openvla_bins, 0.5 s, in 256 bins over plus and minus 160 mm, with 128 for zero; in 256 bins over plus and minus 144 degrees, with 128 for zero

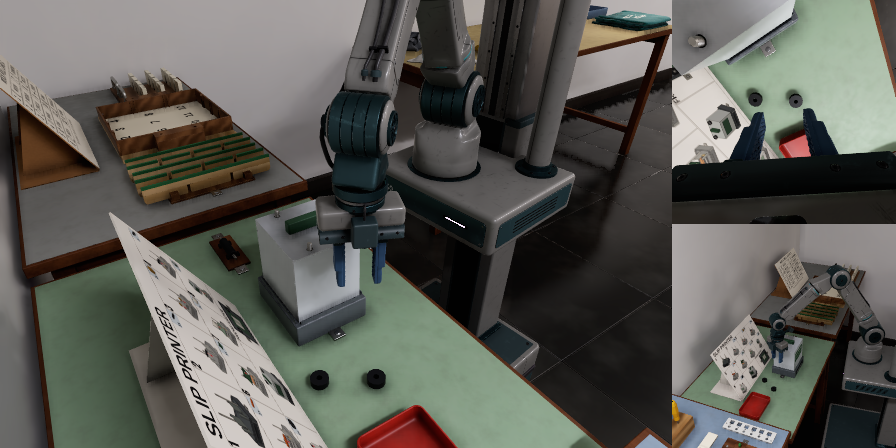R 32 72 664, 1 84 54, 99 -8 9, 41. Base. Camera 610, -2 -83 -55

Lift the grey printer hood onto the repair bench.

82 62 175 129 160 149 95 128 128 128
